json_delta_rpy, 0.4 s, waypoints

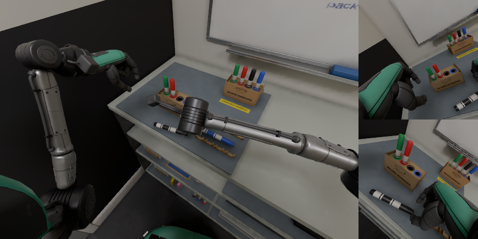R 457 99 57, 2 20 -98, 99 -12 0, 18, tips 15 24 124, 15 70 125, 6 44 74, -10 41 66, -21 39 59. L 483 279 197, 26 -21 -94, -93 20 -31, 18, tips 15 -24 125, 15 -70 126, 6 -43 74, -10 -40 66, -21 -39 60. Base. Head 16 42. Camera 138 22 482, 62 20 -76, 26 -96 -4

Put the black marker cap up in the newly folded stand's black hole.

{"right": {"position": {"x": -0.6, "y": 6.6, "z": -34.2}, "rotation": {"roll": 0.5, "pitch": 0.1, "yaw": 0.0}, "thumb": {"thumb_x": -0.3, "thumb_y": -0.8, "thumb_z": 0.0}, "index": {"index_x": -0.5, "index_y": 0.4, "index_z": -0.3}, "middle": {"middle_x": -0.1, "middle_y": 0.1, "middle_z": 0.2}, "ring": {"ring_x": 0.0, "ring_y": -0.1, "ring_z": -0.9}, "little": {"little_x": 0.2, "little_y": -0.1, "little_z": 0.0}}, "left": {"position": {"x": 0.0, "y": -0.1, "z": 0.0}, "thumb": {"thumb_x": 0.1, "thumb_y": 0.7, "thumb_z": 0.0}, "index": {"index_x": -0.1, "index_y": 0.2, "index_z": 0.0}, "middle": {"middle_x": 0.0, "middle_y": -0.1, "middle_z": 0.2}, "ring": {"ring_x": -0.1, "ring_y": 0.0, "ring_z": -0.7}, "little": {"little_x": 0.3, "little_y": 0.1, "little_z": 0.0}}, "base": {"forward": 0.1, "left": 0.2, "turn_left": 0.0}}
